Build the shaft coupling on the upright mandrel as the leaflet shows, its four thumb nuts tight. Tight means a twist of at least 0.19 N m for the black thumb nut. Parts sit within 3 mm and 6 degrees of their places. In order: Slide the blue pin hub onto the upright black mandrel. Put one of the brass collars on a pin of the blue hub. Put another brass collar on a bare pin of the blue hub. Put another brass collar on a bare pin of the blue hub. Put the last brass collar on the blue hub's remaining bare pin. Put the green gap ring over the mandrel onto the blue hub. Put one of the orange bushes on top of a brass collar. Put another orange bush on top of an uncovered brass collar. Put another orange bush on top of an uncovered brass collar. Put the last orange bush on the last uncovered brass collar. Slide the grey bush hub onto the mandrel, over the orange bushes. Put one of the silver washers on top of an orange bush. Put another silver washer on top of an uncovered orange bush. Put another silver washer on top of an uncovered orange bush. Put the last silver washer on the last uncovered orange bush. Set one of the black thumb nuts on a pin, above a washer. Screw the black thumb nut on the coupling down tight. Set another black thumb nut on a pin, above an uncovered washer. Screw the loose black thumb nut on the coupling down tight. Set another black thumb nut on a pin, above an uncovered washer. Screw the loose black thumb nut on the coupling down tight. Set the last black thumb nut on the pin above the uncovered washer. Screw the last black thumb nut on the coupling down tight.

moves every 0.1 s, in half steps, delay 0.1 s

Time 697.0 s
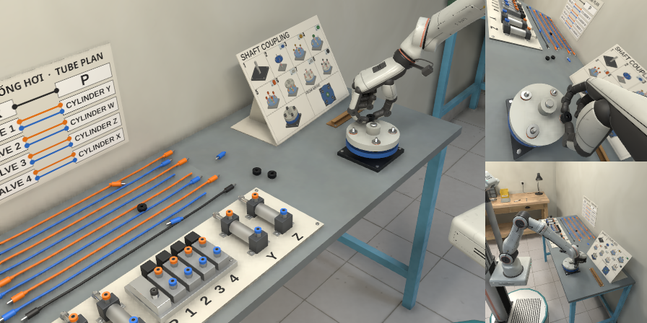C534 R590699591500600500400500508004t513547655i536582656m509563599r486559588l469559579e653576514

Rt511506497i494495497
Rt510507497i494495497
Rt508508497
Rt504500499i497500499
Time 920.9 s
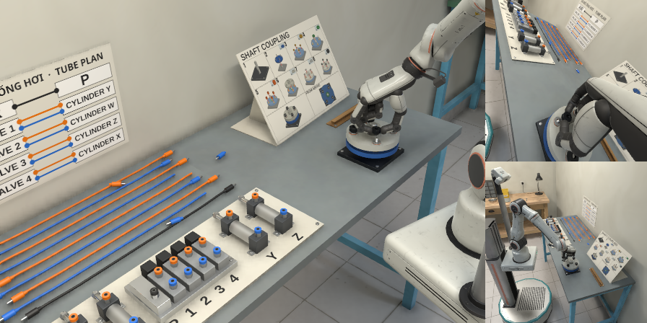C534 R588694564499600500400499508010t525544654i525586657m509564589r486561580l469559572e626568484

hold
R500498500
hold
hold
hold
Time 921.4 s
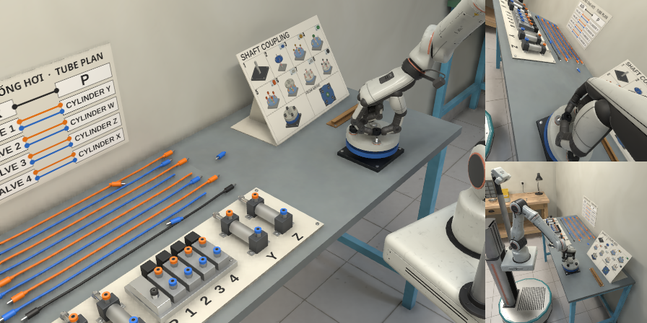C534 R588694564500600500400500508010t525544654i525586657m509564589r486561580l469559572e626568484

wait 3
R500500500
hold
Rt500506498i502492496
R501498498
hold
R502500494
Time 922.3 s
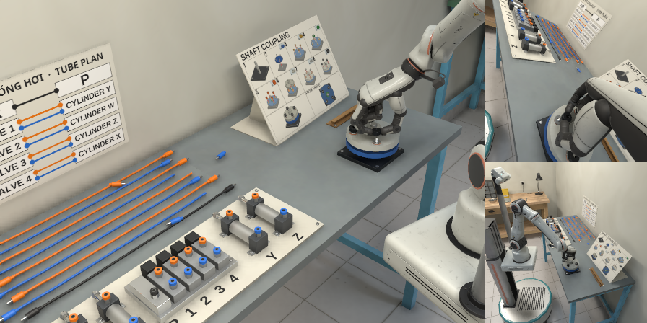C534 R588694565500600500400500508010t525544654i526585656m509564589r486561580l469559572e625568484

R503502491
R503504491
R503506493
R501510496
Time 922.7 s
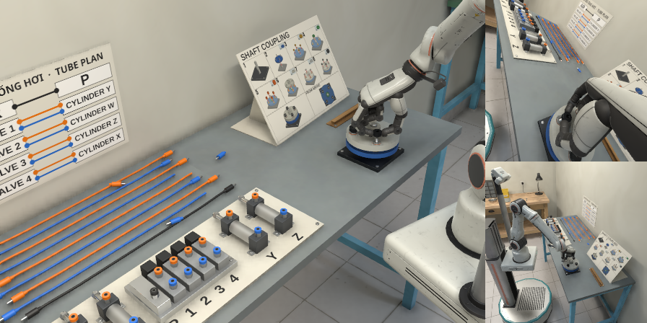C534 R588695563500600500400500508010t525544654i526585656m509564589r486561580l469559572e626568484

R503510499
R502510501
R500508500
R501508498
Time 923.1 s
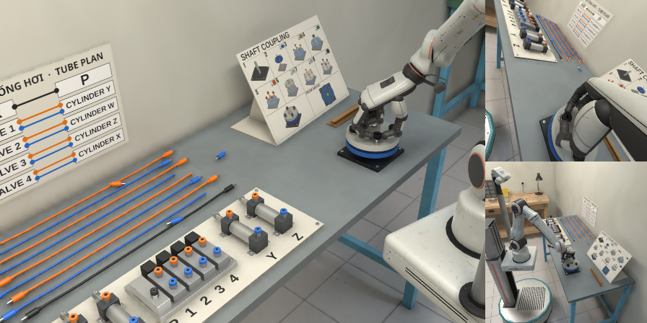C534 R588697563500600500400500508010t525544654i526585656m509564589r486561580l469559572e626569485

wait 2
Rt501507498i501493498
Rt500501499i500499499m500500502r500499502l500500502
Rt500495500i500505500m500499503r500499503l500499503
Rt497495500i502504500m500499504r500499504
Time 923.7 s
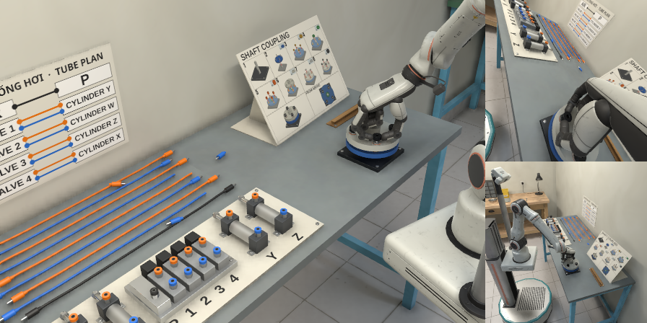C534 R588698563500600500400500508010t524543654i526586656m509564590r486560581l469559573e626569485

Rt492498500i507502500m500500504l501499503
Rt487503500i512497500m500500503r500500503
Rt486506500i513494500m500500503l501500502
Rt491507500i508494500
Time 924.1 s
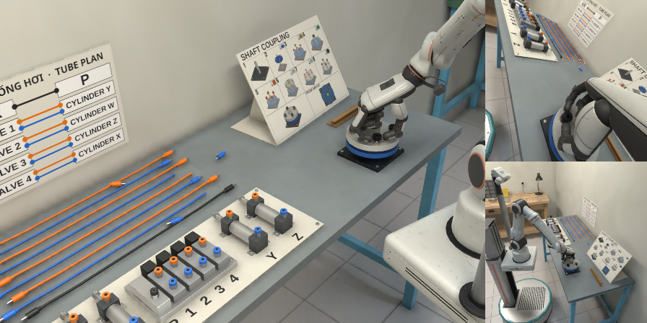C534 R588698563500600500400500508014t517541654i533589656m509563594r486560585l469558576e626569485

Rt499507500i501493499m500500502r500499501l501500501
Rt505509499i496492498r500499501l500500501
Rt507509498i495491497m500500501r500500502
Rt507505499i496494498m500500501r500500501l500500501
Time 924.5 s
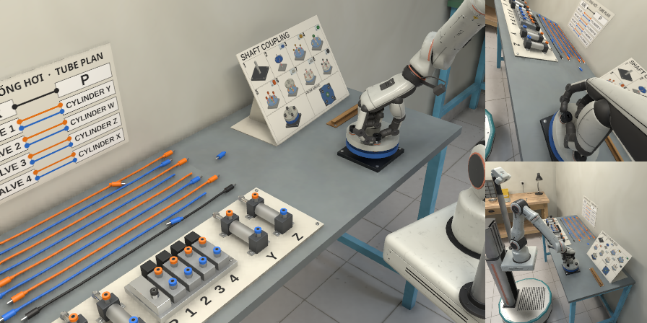C534 R588698563500600500400500508002t510549654i539580655m509563596r486559586l470558578e626569485

Rt507504498i496495497r500500501
Rt508504498i495496497m500500501
Rt509504498i494496497
Rt510504497i493497497l501500501
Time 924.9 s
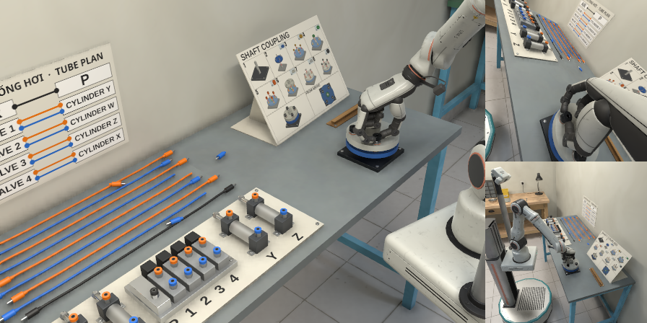C534 R588698563500600500400500508003t513548655i537581656m509563598r486559588l469558579e626569486

Rt511504497i493496497
Rt510505497i493495497r500500501
Rt509506497
Rt507507497m500500501
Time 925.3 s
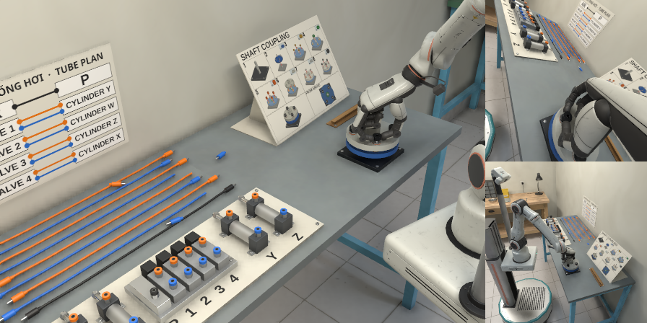C534 R588698563500600500400500508008t521545655i529585656m509563598r486559588l470558580e625569486

Rt503498500i498501500
Rt501495500i498504500
Ri499504500
Rt494497500i505502499
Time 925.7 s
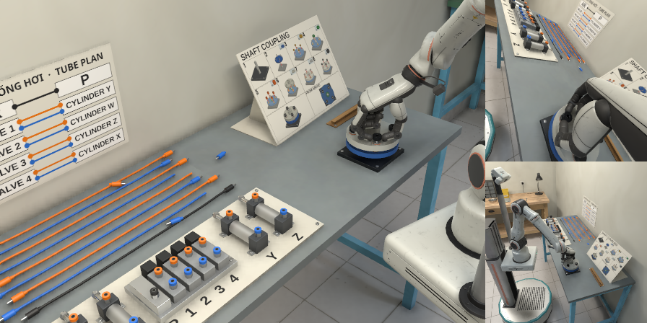C534 R588698563500600500400500508012t526542654i525587657m509563599r486559589l470558580e625569486

Rt488501500i511499499
Rt484505500i515495500
Rt487507500i511494500
Rt495508499i505493499
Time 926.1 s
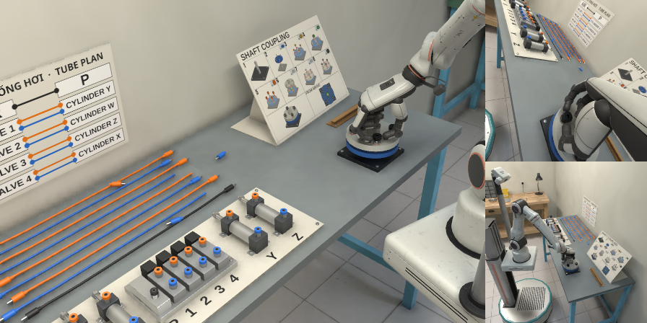C534 R588698563500600500400500508011t512542654i538587656m509563599r486559589l470558580e626569485

Rt502509499i498492498
Rt506509498i495491497
Rt507506499i495494498
hold
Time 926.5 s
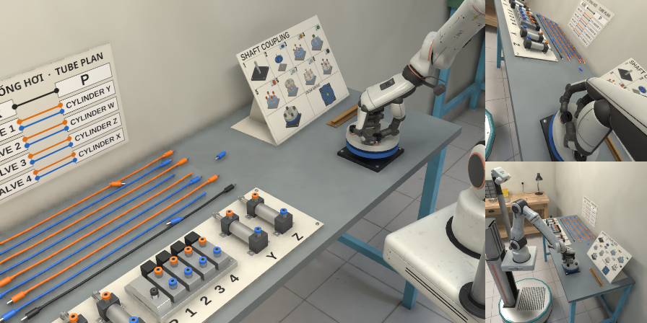C534 R588698563500600500400500508001t510549654i539580655m509563599r486559589l470558580e626569485

Rt507504498i495496497
Rt508504497i494496497
Rt510504497i494496497
Rt510504497i493496497
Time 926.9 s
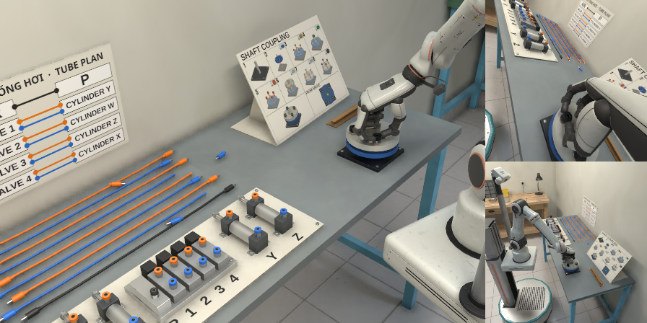C534 R588698563500600500400500508004t513547655i536582656m509563599r486559589l470558580e626569485

Rt511505497i494495497
Rt509506497i494494497
Rt508507497i497494497
Rt504499500i498501500
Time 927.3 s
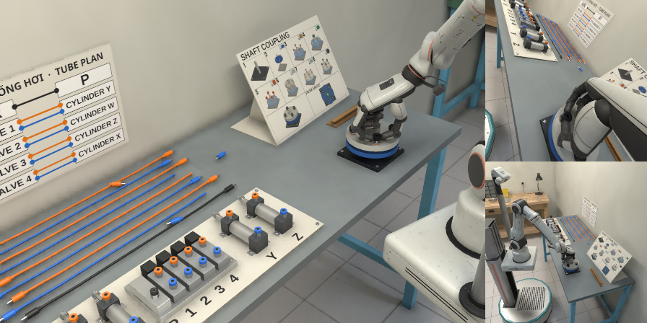C534 R588698563500600500400500508009t523544654i526585656m509563599r486559589l470558580e625569486

Rt502497500i499504500
Rt501495500i499505500
Rt497496500i503503500
Rt490499500i509500500
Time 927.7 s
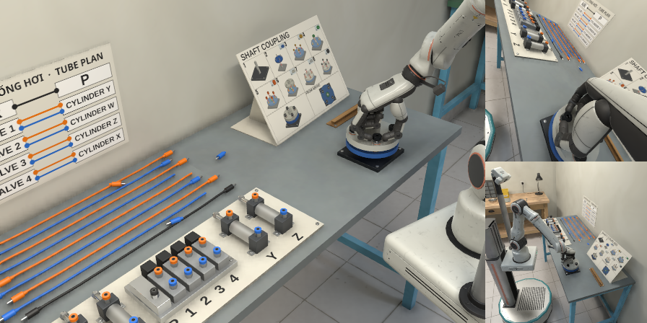C534 R588698563500600500400500508015t526540654i525590656m509563599r486559589l470558580e626569485

Rt485504500i514496500
Rt485507500i513494500
Rt492507499i507493499
Rt499508499i500492498
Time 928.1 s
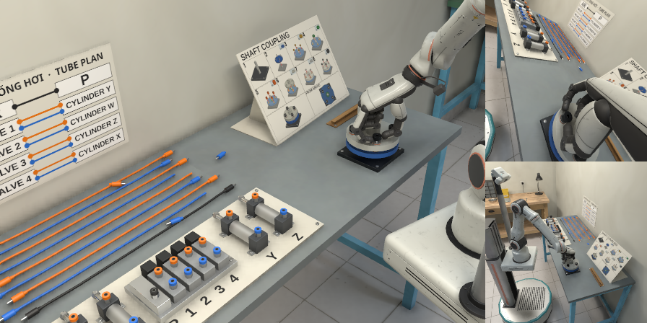C534 R588698563500600500400500508009t510544654i540585656m509563599r486559589l470558580e626569485

Rt505509498i495491497
Rt506509498i495492497
Rt507505499i496495498
Rt507504499i496496498
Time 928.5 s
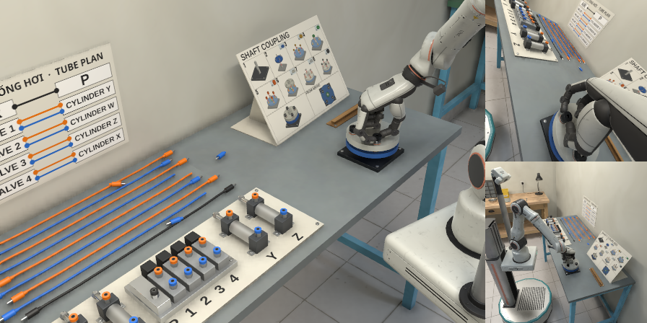C534 R588698563500600500400500508001t510550654i539580655m509563599r486559589l470558580e626569485

Rt508504498i494496497
R500500500t509504498i494496497
Rt510504497i493496497
Rt510505497i493495497
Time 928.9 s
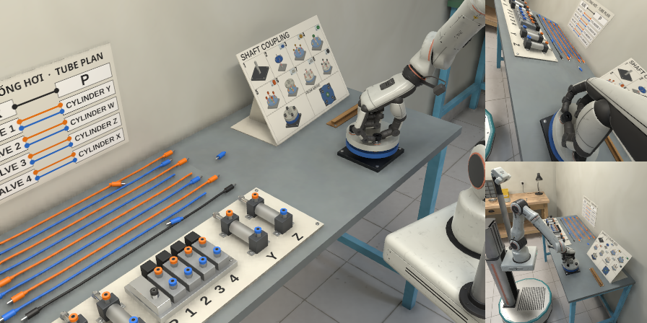C534 R588698563500600500400500508006t516546655i534583656m509563599r486559589l470558580e626569486

Rt510506497i494494497
Rt508507497i496494497
Rt506507497
Rt502498499i499502499
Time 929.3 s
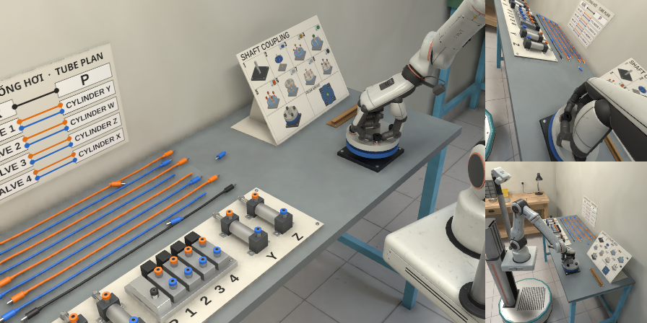C534 R588698563500600500400500508009t525544654i526585656m509563599r486559589l470558580e625569486

Rt501495500i499505500
Rt499495500i501504500
Rt493497500i506502500
Rt487502500i512498500
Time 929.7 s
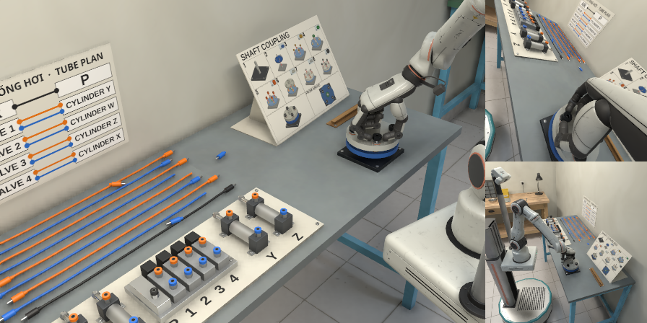C534 R588698563500600500400500508015t526540654i525589656m509563599r486559589l470558580e626569486

Rt484506500i514494500
Rt489507500i510493499
Rt496508500i503493499
Rt503509499i497492498
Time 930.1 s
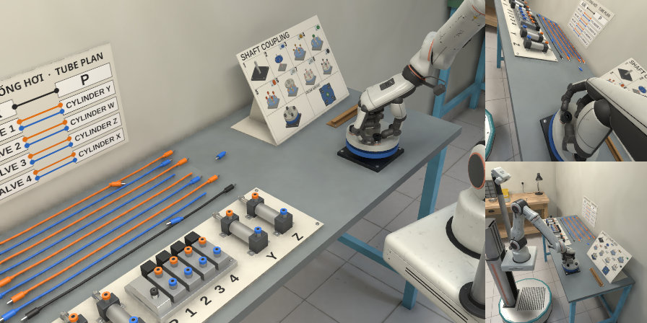C534 R588698563500600500400500508007t509546654i541584656m509563599r486559589l470558580e626569486

Rt507509498i495492497
Rt507506499
Rt507504498i496495497
Rt507504498i494495497
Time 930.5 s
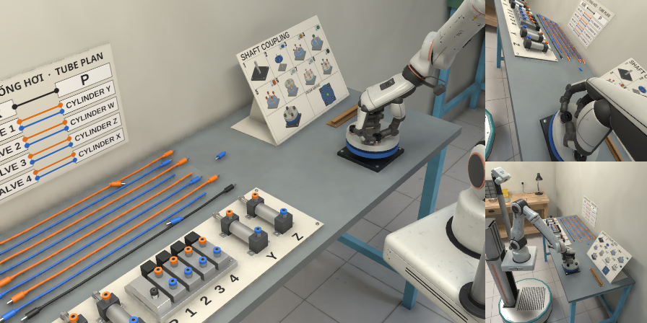C534 R588698563500600500400500508001t511549655i539580656m509563599r486559589l470558580e626569486

Rt508504497i493496497
Rt510504497i493496497
Rt511505497i494495497
Rt510506497i494495497
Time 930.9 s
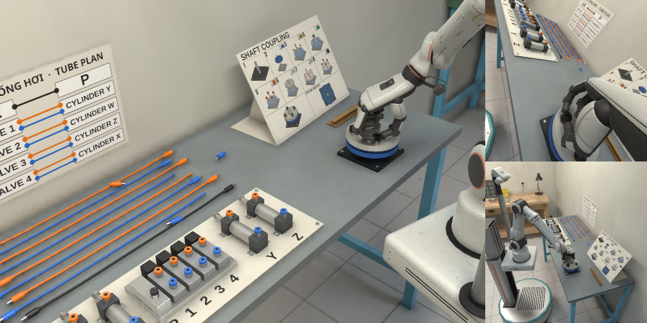C534 R588698563500600500400500508007t517546655i532584656m509563599r486559589l470558580e625569486

Rt509507497i495494497
Rt507507497
Rt503499499i498501499
Rt502496499i499504499
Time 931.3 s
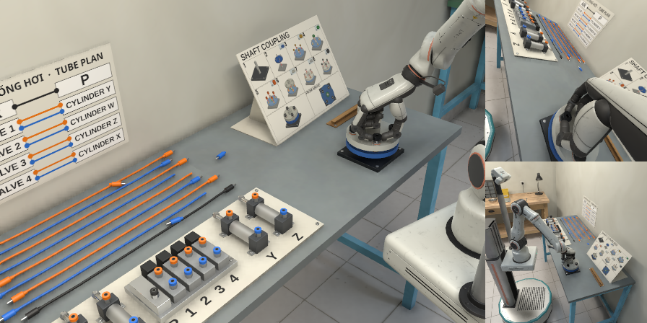C534 R588698563500600500400500508009t525544655i525585656m509563599r486559589l470558580e625569486

Rt500495500
Rt496497500i504503500
Rt489500500i510499500
Rt484504500i514496500
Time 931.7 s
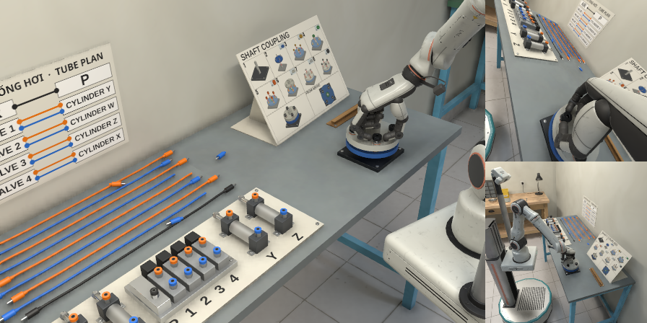C534 R588698563500600500400500508015t524540654i527590656m509563599r486559589l470558580e626569486

Rt486506500i512494500
Rt493507500i506493500
Rt501508499i499492499
Rt506510498i495491497
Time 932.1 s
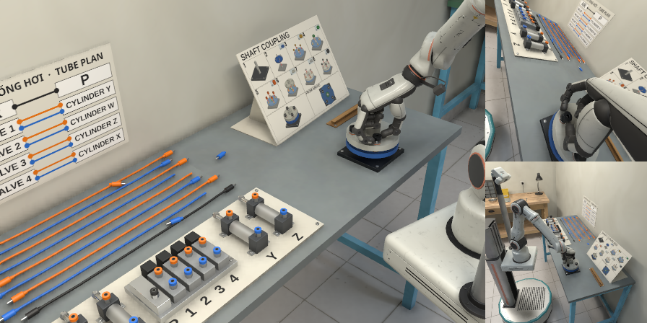C534 R588698563500600500400500508005t508546654i541583656m509563599r486559589l470558580e626569486

Rt507507499
Rt507505499i496495498
Rt507504498i495495497
Rt508504498i494496497
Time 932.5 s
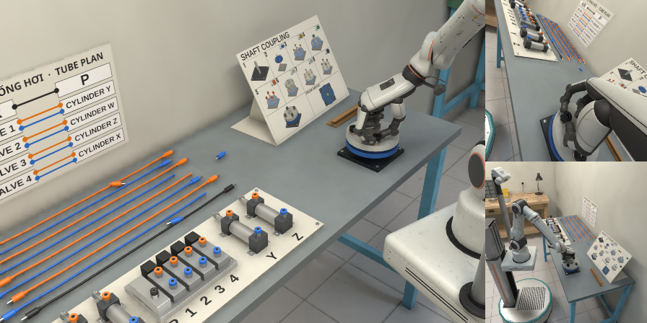C534 R588698563500600500400500508001t511549655i539580656m509563599r486559589l470558580e626569486

Rt509504498i493496497
Rt510504497i493496496
Rt510505497i493495496
Rt510506497i495494497
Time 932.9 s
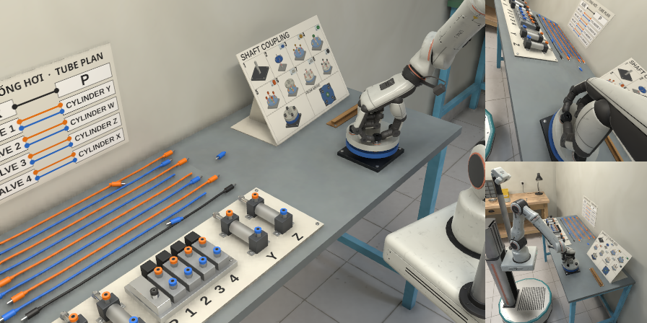C534 R588698563500600500400500508007t517546655i532584657m509563599r486559589l470558580e626569486

Rt508507497i497493497
Rt504499500i498500500
R501500496t502497500i499502500
Rt501495500i499504500
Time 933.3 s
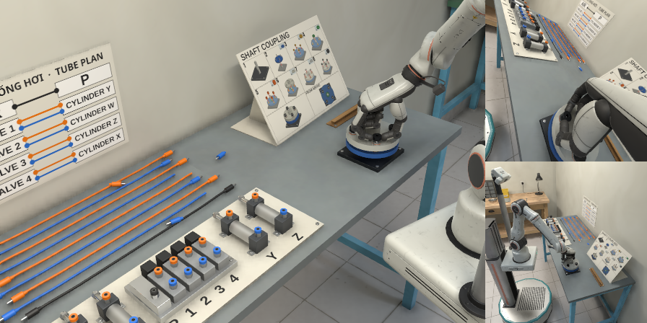C534 R588698563500600500400500508009t525544655i526586656m509563599r486559589l470558580e625569486

Rt498496499i501503499
Rt491499500i507501499
Rt486503500i513497500
Rt485506500i515494500
